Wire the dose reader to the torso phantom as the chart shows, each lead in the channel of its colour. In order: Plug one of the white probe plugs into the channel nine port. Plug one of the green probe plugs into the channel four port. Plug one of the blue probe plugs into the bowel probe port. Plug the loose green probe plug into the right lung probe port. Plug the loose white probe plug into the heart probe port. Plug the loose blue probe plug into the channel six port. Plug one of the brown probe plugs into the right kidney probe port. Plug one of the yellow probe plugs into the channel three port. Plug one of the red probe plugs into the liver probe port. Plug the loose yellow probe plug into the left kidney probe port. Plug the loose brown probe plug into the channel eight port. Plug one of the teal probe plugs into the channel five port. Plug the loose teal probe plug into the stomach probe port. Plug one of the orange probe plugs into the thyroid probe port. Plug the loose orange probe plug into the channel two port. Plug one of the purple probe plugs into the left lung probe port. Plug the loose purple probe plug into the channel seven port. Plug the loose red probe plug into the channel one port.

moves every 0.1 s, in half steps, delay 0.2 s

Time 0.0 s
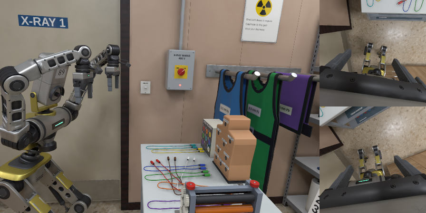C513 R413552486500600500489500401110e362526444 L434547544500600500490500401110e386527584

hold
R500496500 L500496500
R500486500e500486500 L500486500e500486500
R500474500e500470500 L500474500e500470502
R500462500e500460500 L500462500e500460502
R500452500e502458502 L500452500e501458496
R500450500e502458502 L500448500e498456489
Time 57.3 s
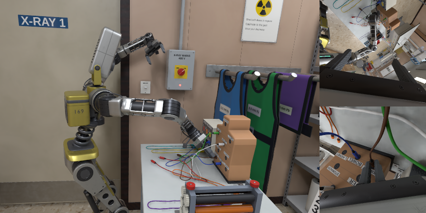C513 R578628505564564458492560579011e513556474 L495500592528562427573436474110e417502627

R496500499500500500511
hold
hold
hold
R498496502
R486472510502502498500
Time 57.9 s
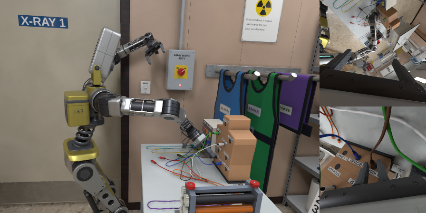C513 R577628505564564458492560579022e513556473 L495500592528562427573436474110e417502627

R472446521507502495500
R455428537514504492500
R442422550518504489500e494462491
R435432569523504488500e498466510
R434448586525506488500e504478531
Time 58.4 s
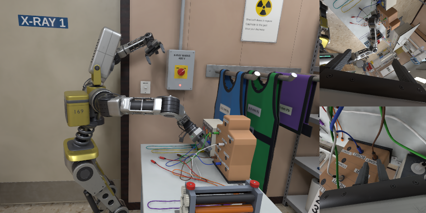C513 R570616511566564461496554584022e512549470 L495500592528562427573436474110e417502627

R437470598527506487500e510494557
R444492608529506487500e512504569
R453516611529506487500e512520581
R467536612530506489500e508534589
R489558604530506489500e503544582
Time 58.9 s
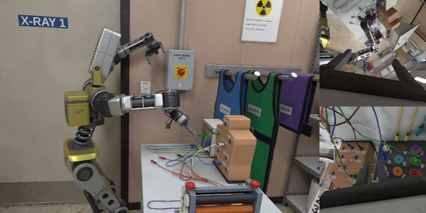C513 R553606536573564474506531595022e514548485 L495500592528562427573436474110e417502626

R511572587528506491500
R542582548524504492500
R568580508521502494500
R569562478515500495500
R555540467509500497500
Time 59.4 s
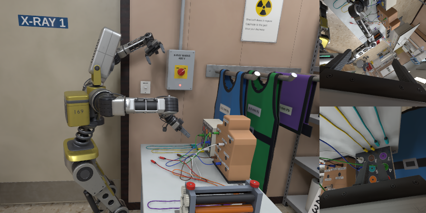C513 R556624558577562486514506599022e514562499 L495500592528562427573436474110e417502626

R531520475
hold
R502500498
hold
R504498501
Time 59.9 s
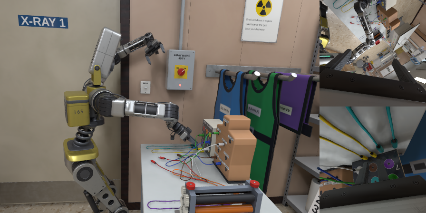C513 R565632553578562489514500599022e514565495 L495500592528562427573436474110e417502626

R520500502500496498500
R534502504500494498500
R526516503
R510528502500498500500
R502532500
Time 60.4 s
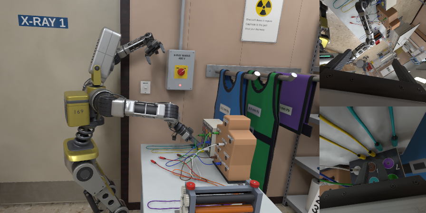C513 R570632553579561491511500599022e514566496 L495500592528562427573436474110e417502626

R500526498
R500516500
R500508500
hold
hold
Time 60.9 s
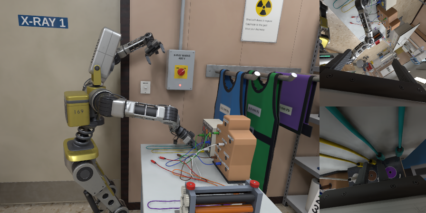C513 R571639554579561492511500599022e513570497 L495500592528562427573436474110e417502626

R500500500500500500478
hold
hold
hold
R496500501
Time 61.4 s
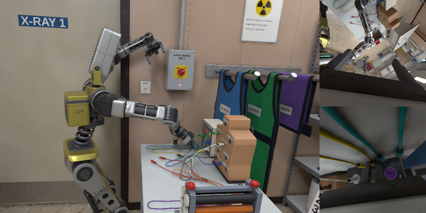C513 R571639553579561492511500599011e513570497 L495500592528562427573436474110e417502626

R472496509e501490506
R447490515500498500500
R422476516500494500500
R410464512500492500500
R420444492500490500500
R439428469500488502500
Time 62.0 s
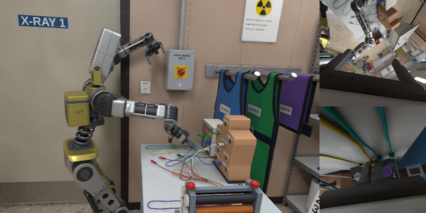C513 R560636556579561494508500600011e514567497 L495500592528562427573436474110e417502626

R465418449500486502500e500440423
R489418437500486500500
R524426433500488500500
R554438437498490500500
R580456450500492500500
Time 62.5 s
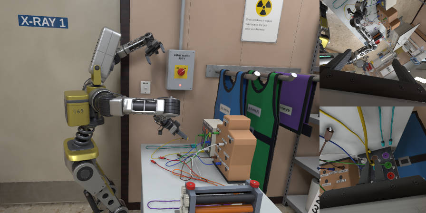C513 R546615545579562504495499600011e513552474 L495500592528562427573436474110e417502627

R594472464500494498500
R587486481e493492482
R569496492e501494506
R539500499500500500500
R512500500
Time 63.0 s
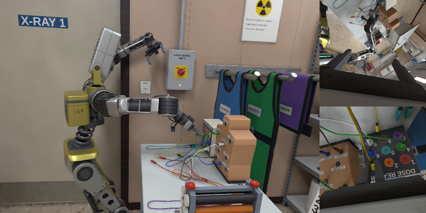C513 R568607535579561508489500599011e510549464 L495500592528562427573436474110e417502626

hold
hold
R506500501500502502500
R514500502499504506500
R516500503
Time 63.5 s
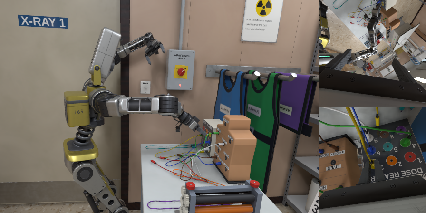C513 R572607535578562508490500600011e510549465 L495500592528562427573436474110e417502626

R518500501
R522500502
R526498503
R528498503
hold
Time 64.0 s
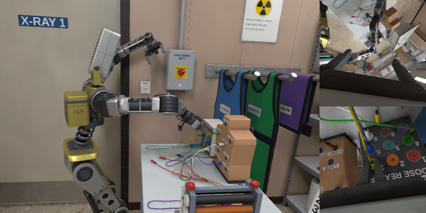C513 R575607535576564507491500600011e511549467 L494500592528562427572436474110e417502626

R508498499
R496500499
R494500499
hold
hold
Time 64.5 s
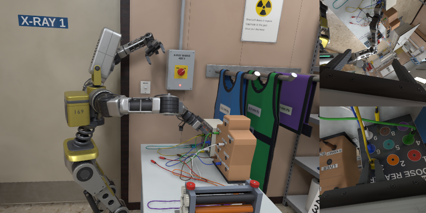C513 R576607536577563507491500600012e511550467 L495500592528562427573437474110e417502626

hold
hold
R496500499500500500511
hold
hold
R498498500
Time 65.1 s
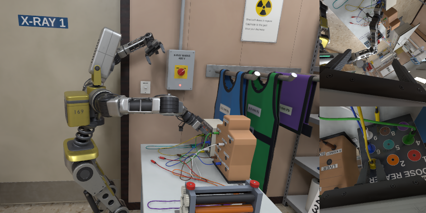C513 R575607535577563507491500600023e511550467 L495500592528562427573436474110e417502626

R492490499500500502500
R474470497497496504500
R453454491492486509500e484472467
R435454480483470517500e473464448
R426464472476456522500
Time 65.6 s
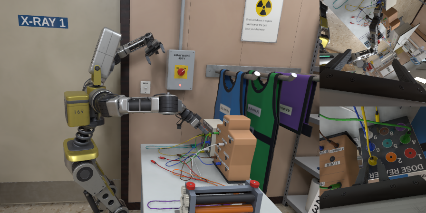C513 R570601535575566509486502599023e509547463 L495500592528562427573436474110e417502626

R426482470473450524500 L500500500
R430498471475446524500
R436508472477444524500
R440514473482444521500
R442518473484442520500
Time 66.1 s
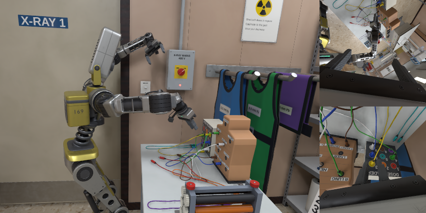C513 R550597527552583522441516580023e500544446 L495500592528562427573436474110e417502627

R444520474487440518500
R446522474491440517500
R448524474495440517500
R450526475497438516500
R450528475500438512500
